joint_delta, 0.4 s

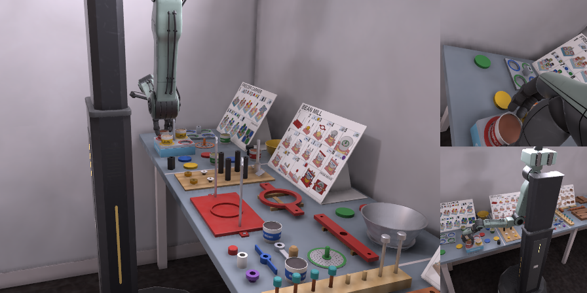R joints -89 7 93 -27 -75 48, 170 526 96, 0 0 -100, 75 66 0, 60, tips 19 15 149, 31 94 150, 8 94 150, -13 50 71. Torso joints 786. Base. Camera -229 -1366 600, 33 90 -29, 94 -33 2

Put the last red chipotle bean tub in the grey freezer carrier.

R512523587471358521529t500486500i500516500m500516500r500498508 B500500500
